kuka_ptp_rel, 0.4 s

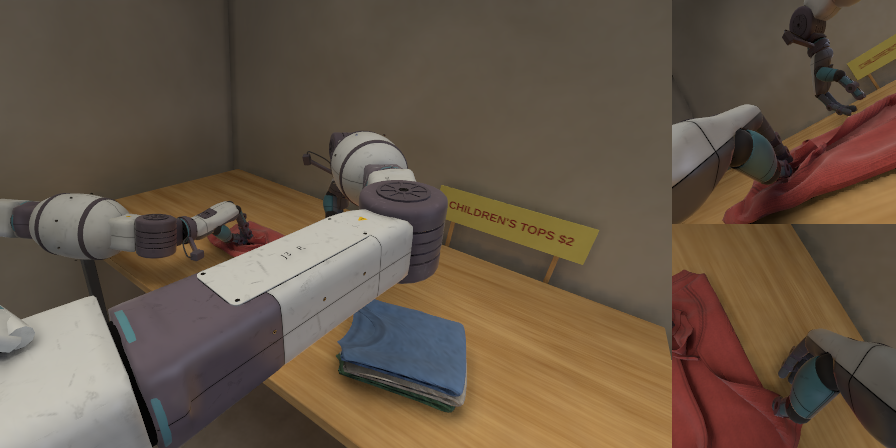R joints 130 21 -95 61 93 -81 18, 903 -76 848, -46 -18 -87, 80 34 -49, 34, tips 21 30 153, 30 85 155, 6 85 155. L joints 95 54 -76 124 -9 -63 87, 796 132 832, 67 -10 -74, -74 3 -67, 0, tips 20 -47 154, 29 -63 155, 5 -61 155. Torso joints 275. Base. Camera 126 -459 1321, 81 38 -44, 47 -88 9

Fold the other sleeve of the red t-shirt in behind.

R: PTP_REL {A1 -0.47, A2 0.18, A3 0.01, A4 0.30, A5 -0.34, A6 0.37, A7 0.15}
R: GRIP(34.7)
